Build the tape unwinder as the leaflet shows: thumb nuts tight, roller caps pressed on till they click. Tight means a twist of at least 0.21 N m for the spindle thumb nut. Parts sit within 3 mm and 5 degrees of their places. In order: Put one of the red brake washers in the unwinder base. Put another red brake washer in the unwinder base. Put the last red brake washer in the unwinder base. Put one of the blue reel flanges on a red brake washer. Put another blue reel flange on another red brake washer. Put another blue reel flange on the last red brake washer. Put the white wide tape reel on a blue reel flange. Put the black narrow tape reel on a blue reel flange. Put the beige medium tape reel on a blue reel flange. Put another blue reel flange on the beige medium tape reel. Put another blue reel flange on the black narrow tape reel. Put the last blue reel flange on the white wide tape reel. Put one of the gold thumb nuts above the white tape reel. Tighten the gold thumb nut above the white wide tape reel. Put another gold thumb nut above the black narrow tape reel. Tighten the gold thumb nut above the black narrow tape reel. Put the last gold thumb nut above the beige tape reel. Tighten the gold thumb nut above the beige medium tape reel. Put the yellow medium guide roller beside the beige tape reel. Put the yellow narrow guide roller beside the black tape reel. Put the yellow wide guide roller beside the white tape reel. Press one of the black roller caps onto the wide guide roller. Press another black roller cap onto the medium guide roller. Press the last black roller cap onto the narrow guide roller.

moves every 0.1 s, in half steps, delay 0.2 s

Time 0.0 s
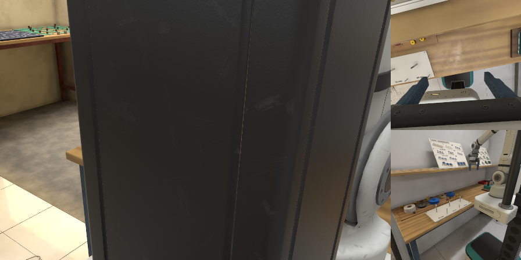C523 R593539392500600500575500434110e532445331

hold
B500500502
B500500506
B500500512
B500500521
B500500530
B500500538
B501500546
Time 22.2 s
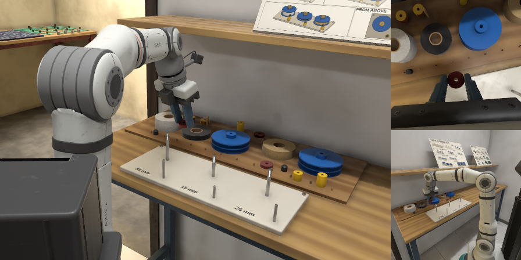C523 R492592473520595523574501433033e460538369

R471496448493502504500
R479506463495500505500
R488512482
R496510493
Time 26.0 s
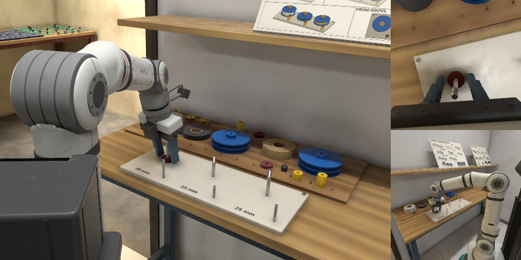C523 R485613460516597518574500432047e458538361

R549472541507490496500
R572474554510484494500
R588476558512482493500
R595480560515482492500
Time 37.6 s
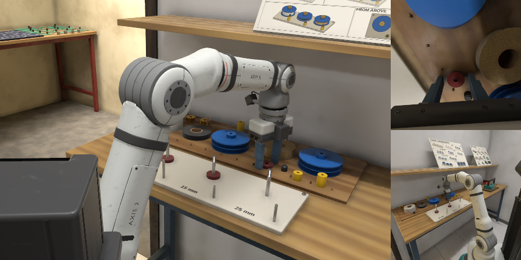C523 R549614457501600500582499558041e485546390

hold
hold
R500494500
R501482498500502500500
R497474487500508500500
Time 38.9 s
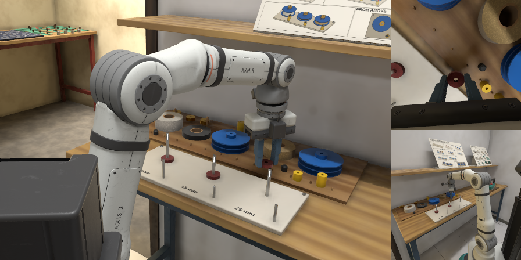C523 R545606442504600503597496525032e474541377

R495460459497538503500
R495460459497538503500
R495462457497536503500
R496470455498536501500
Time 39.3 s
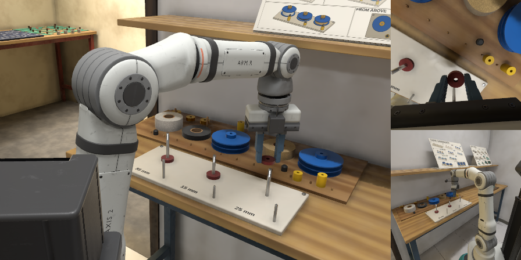C523 R543598433502600502600498497032e471539372

R495482457499534502500
R496496462499528502500
R499508468498522501500
R498514479498514501500
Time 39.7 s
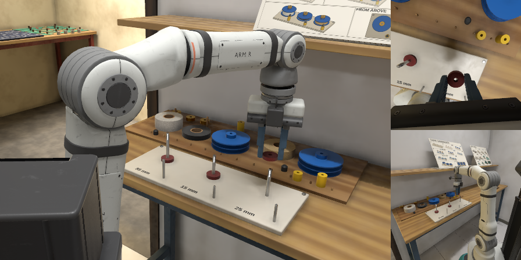C523 R542593424501600501596500472032e467539368

R498514491500506500500
R501508498
hold
hold
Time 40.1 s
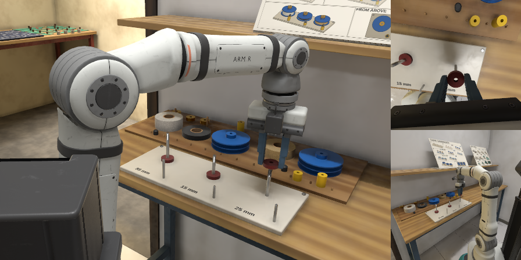C523 R542595421500600500593500464032e466539367

hold
R499502502
R499504502
R500506500
R500506500
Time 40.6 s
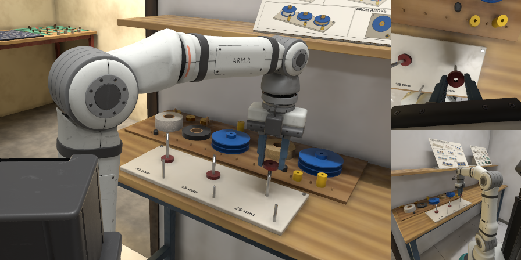C523 R542596421500600500593500464032e466539367

R500508500
R500508500
hold
hold
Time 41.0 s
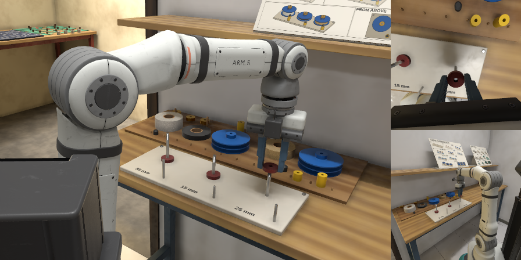C523 R542597421500600500593500464032e466539367

hold
R500510500
R500520500
R500532500
R500540500
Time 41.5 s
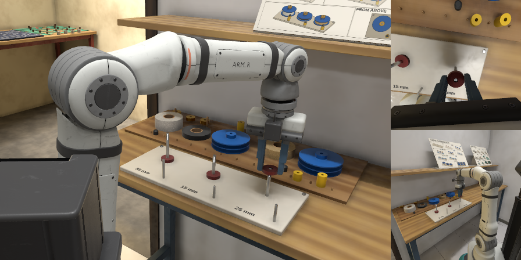C523 R542600421500600500593500464032e466539367

R500546500
R500544500
R500536500
R500526500
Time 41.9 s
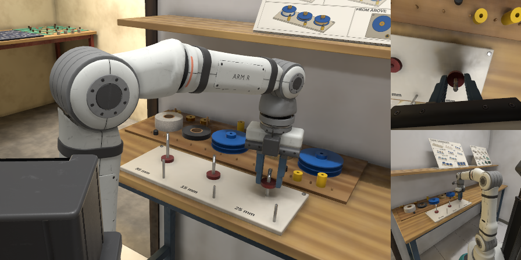C523 R542609421500600500593500464032e467539368

R500518500
R500510500500500500515
R500506500
hold
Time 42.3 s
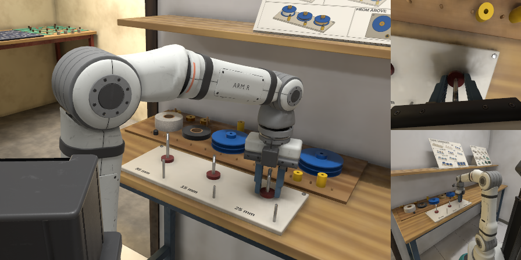C523 R542613421500600500593500464032e467539368

hold
R500496500
R501488502
R506478508502502499500
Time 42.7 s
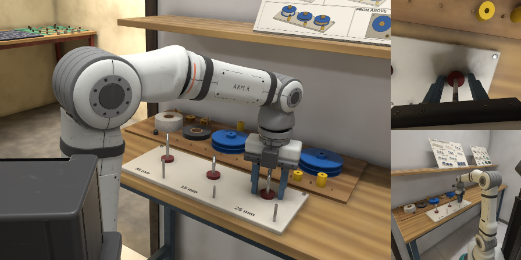C523 R542613421500600500593500464047e467539368

R520474524507504496500
R537474539513506491500
R557478556518510486500
R573480566525512484497
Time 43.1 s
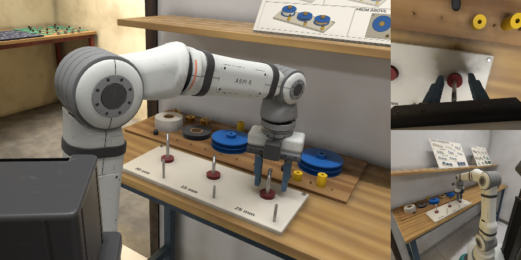C523 R546608425504600505592499462047e469539369

R583486573527512485500
R587486574530512483500
R586486572530512483500
R581486567529512485500
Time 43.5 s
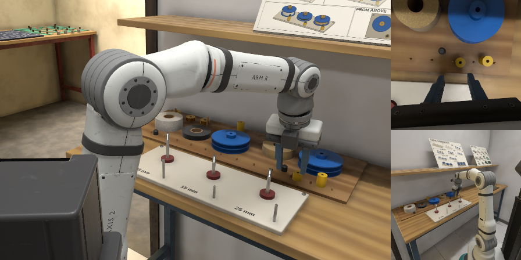C523 R563605440515596522588497453044e477541375

R570488559524512488500
R560490552522510490500
R547492547517506492500
R537496538512504495500
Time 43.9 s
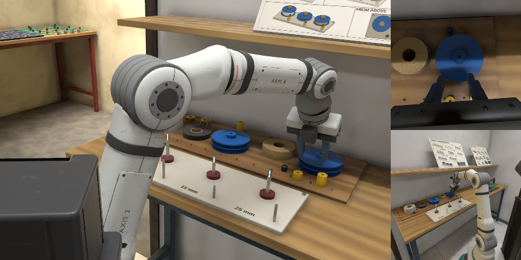C523 R578602453526589537584498446044e486544380

R525498528
R514500516502502501500
R506500508502502501500
hold
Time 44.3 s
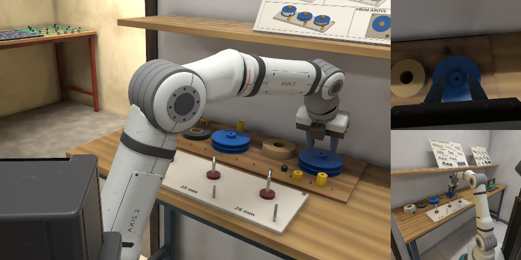C523 R584602459528587541583499444044e490546384

hold
hold
R500510500
R500518500
R500520500
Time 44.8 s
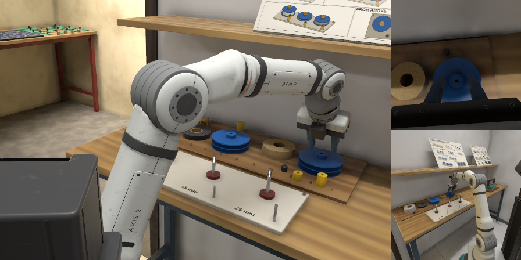C523 R584602459529586541582500443044e490546384

R500514500
R498508499
hold
hold
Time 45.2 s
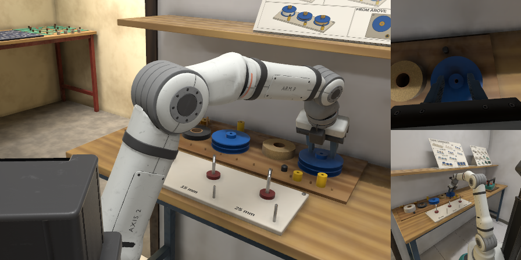C523 R584606459529587541582500443044e491546384

R502500501500500500474
hold
R500500500
hold
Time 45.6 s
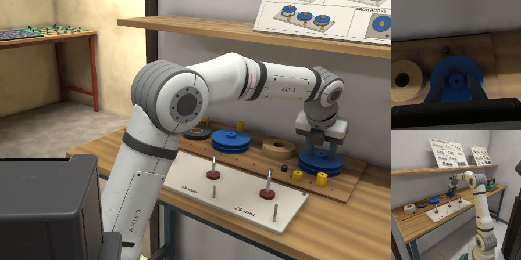C523 R584606459528587541582500443044e491546384

hold
hold
R500498500
R500488500
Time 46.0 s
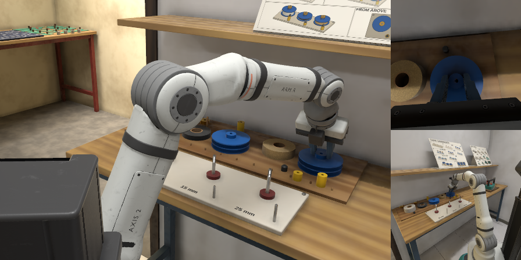C523 R584606459529587541582500443029e491546384

R499480498
R489476488501500498500
R477478479
R457476461502500499500
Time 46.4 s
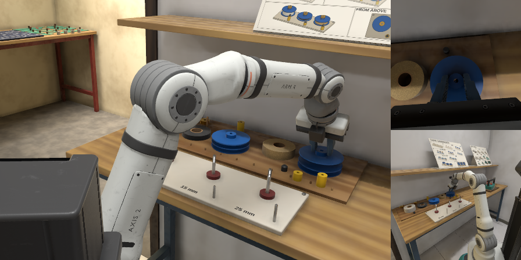C523 R583603458529586541582500443029e489545383

R442476446
R431470435
R427470434498500501500
R426470431
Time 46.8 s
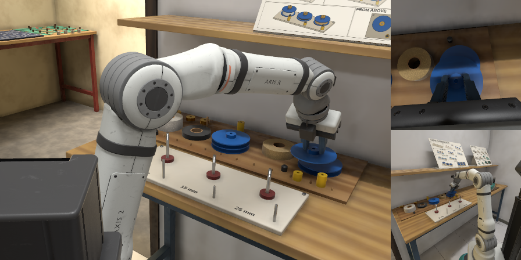C523 R572597448530585543582499443029e476540374

R426470431497500503500
R426474431
R429482434
R438492441
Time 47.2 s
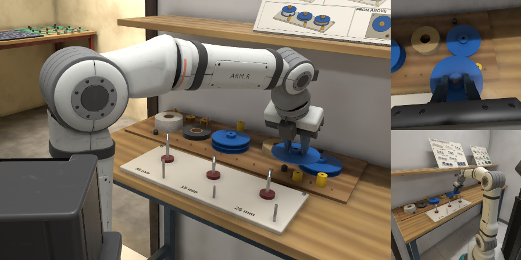C523 R556591434529586541582500443029e459538362

R447500452
R460508464
R472512473
R485514485
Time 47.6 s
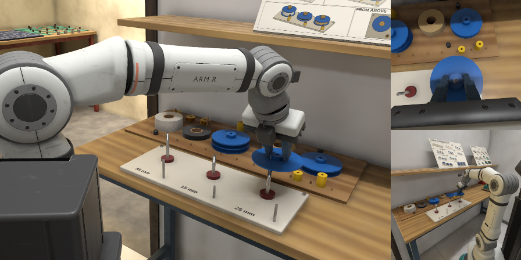C523 R545591423529586541582500443029e446539355

R495510496500502500500
hold
R500502500
hold
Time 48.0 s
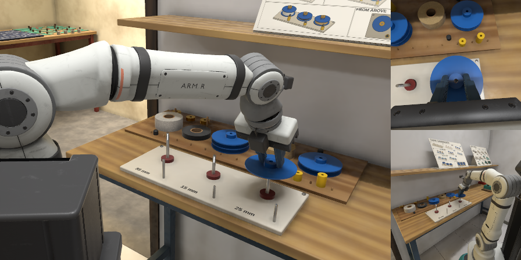C523 R543593421529587541582500443029e444540354

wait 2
R500502500
R500504500
R500506500
R500508500
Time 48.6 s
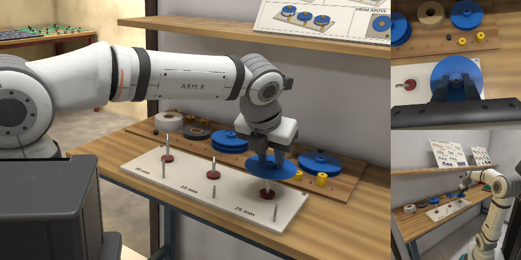C523 R543594421529587541582500443029e444540354

R500508500
hold
hold
hold
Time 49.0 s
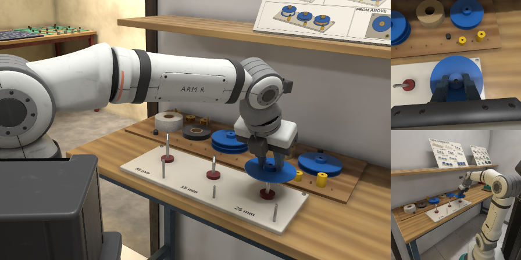C523 R543595421529586541582500443029e444540354

R500512500
R500526500
R500540500
R500546500
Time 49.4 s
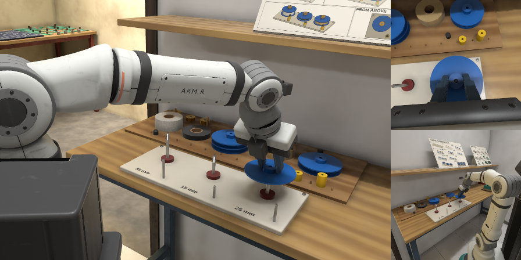C523 R543598421529587541582500443029e444540354

R500546500
R500536500
R500524500
R500514500500500500514
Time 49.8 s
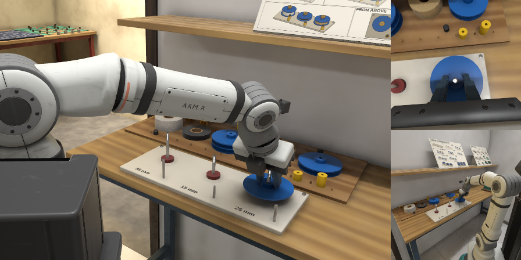C523 R543607421529587541582500443029e445539355

hold
R500502500
hold
R500498500
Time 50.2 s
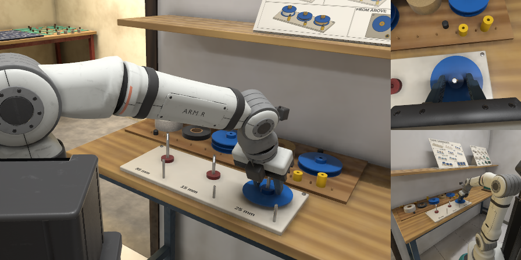C523 R543609421529586541582500443043e445539355

R501488502
R505478505
R515470521
R529468535
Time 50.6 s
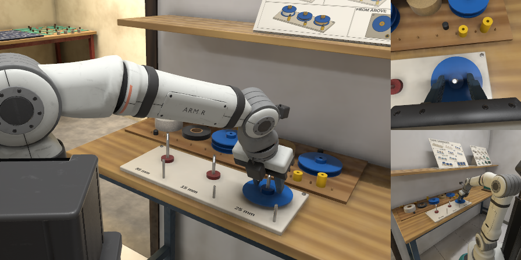C523 R543607422529586541582500443043e446539355

R551478554
R567488565
R577496572
R580496570500498500500
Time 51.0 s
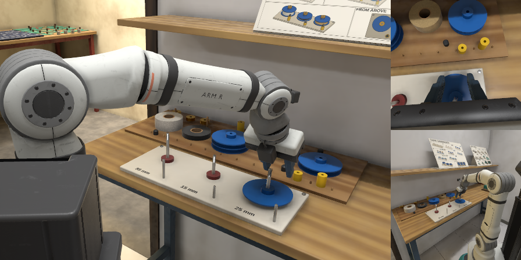C523 R553602432529587541582500443043e457538361

R580498570
R578500570
R573500564
R567500558
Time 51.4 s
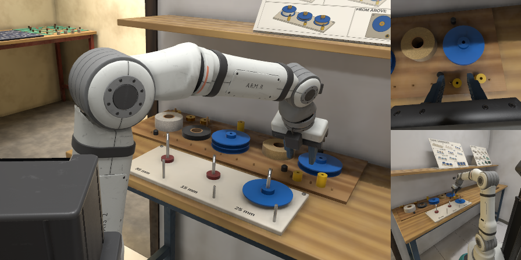C523 R570602447528587541583500444043e476540373

R555502547
R544506537
R526506524
R515506515
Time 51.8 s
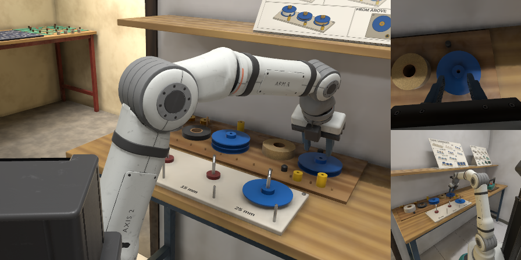C523 R582602457528587541582500443043e488545382

R507502506
hold
hold
hold
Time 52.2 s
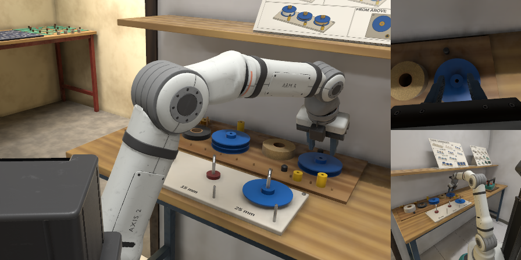C523 R584603459528587541582500443043e491546384

R500508500
R500516500
R500522500
R501524498
R501520498
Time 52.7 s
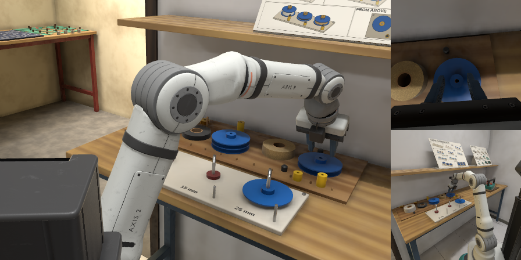C523 R584605459528587541582500443043e491546384

R500512500
R500506500
hold
R500500500
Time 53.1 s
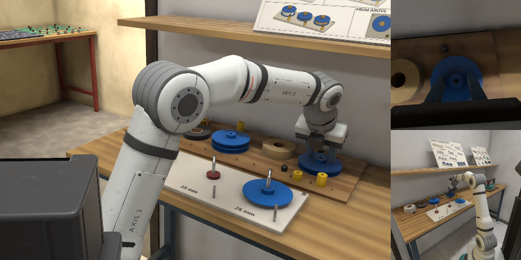C523 R584609459528587541582500443043e491546384

R500500500500500500475
hold
hold
hold
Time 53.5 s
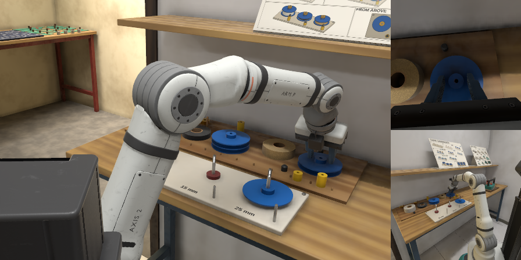C523 R584609459528587541582500443035e491546384

hold
hold
R500496500
R500488500
R498476499
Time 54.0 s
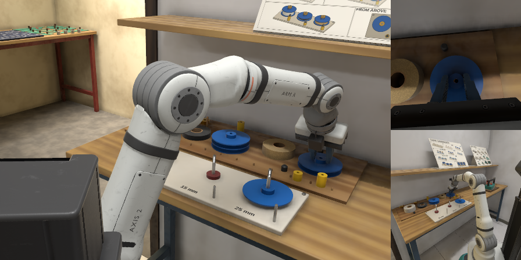C523 R584609459528587541582500443029e491546384

R496466499
R492462498501498498500
R475474493501492498500
R453486489501486498500
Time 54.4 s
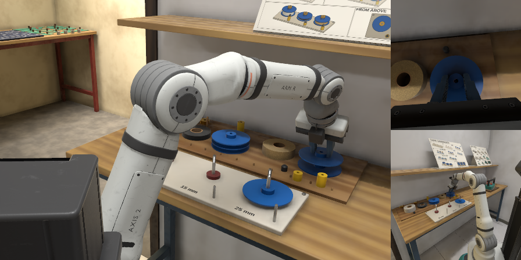C523 R583603459529587541583499444029e490546383

R428488482500480500500
R409486476498474501500
R397482473498472501500
R393482474498470501500
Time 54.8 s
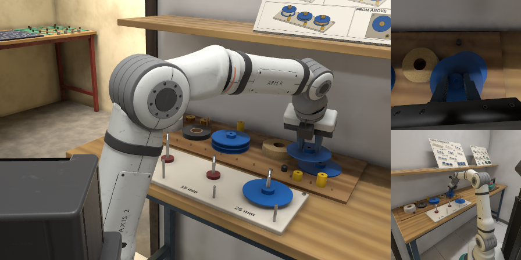C523 R569600455523586545590499456029e480542377

R391480473498468501500
R392480471497468503500
R392480471499468504500
R394482472499468502500
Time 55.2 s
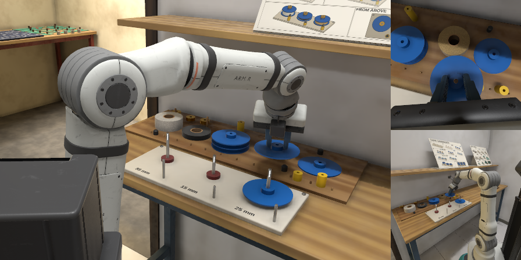C523 R547596450513587547597499476029e465539367

R397486475499470502500
R405490475501472502500
R419496479501476502500
R432500483502480501500
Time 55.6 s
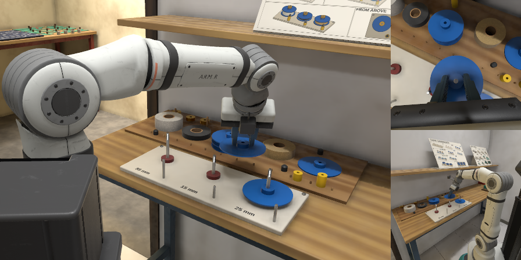C523 R525593444502587549600499498029e453538357

R449508488500486500500
R465512490500490500500
R483514495
R494510498
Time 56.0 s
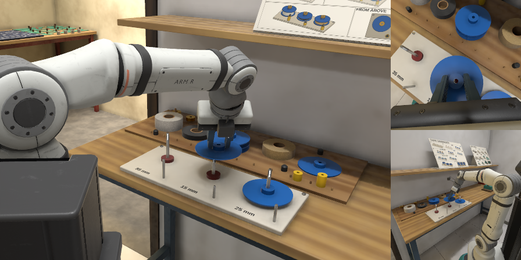C523 R514595442496587550600499509029e447539351

hold
R500502500
hold
hold
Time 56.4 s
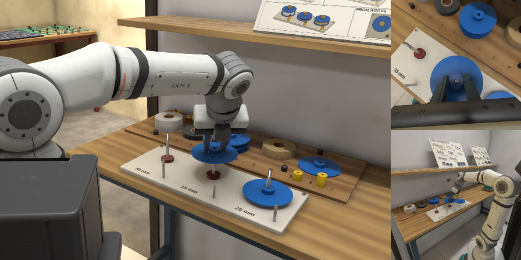C523 R513596441496587549600499510029e446540351

hold
R502502501
R502506501
R500508500
R498508499
R500506500
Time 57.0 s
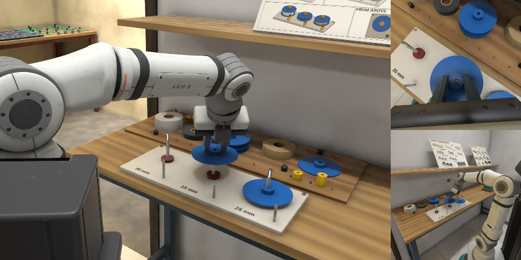C523 R513597441496587549600499510029e446540351

R500504500
hold
hold
hold
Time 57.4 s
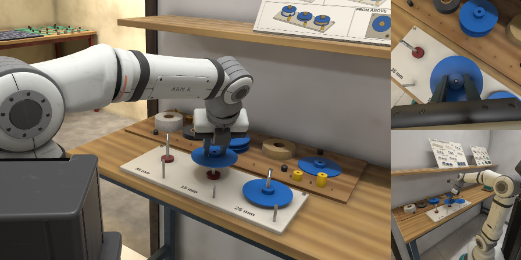C523 R513598441496587549600499510029e446540351

R500508500
R500520500
R500534500
R500542500
R500538500
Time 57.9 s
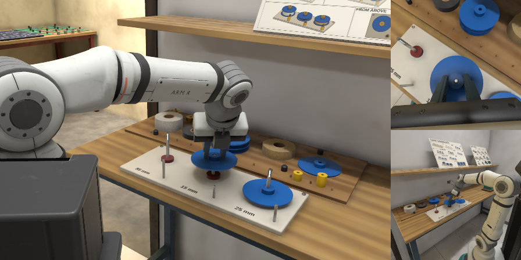C523 R513602441496587549600499510029e447539351

R501528498
R501518498
R500510500500500500514
R500504500
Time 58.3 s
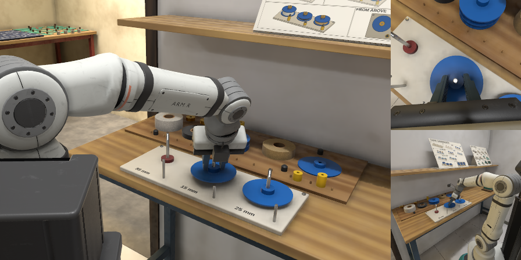C523 R513609441496587550600499510029e447539352

R500502500
hold
R500498500
R499490502
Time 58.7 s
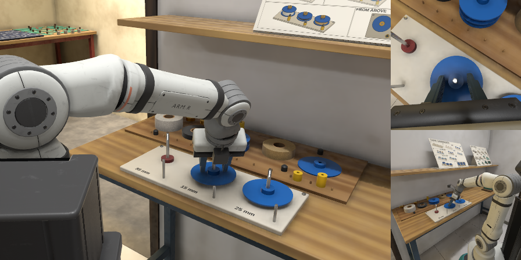C523 R513609441496587550600499510043e448539352

R500480508500502500500
R501476525500508500500
R506476545498516499500
R516480569498524501500
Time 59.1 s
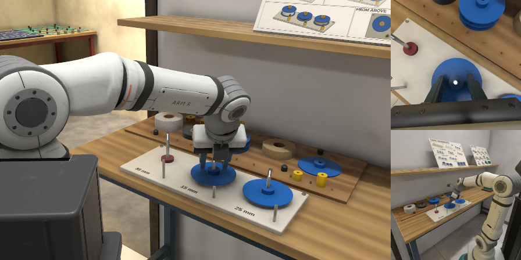C523 R513606443497587550600499507043e448539352

R526482584498530501500
R532486594498534499500
R533486597500534500500
R532486592502532501500
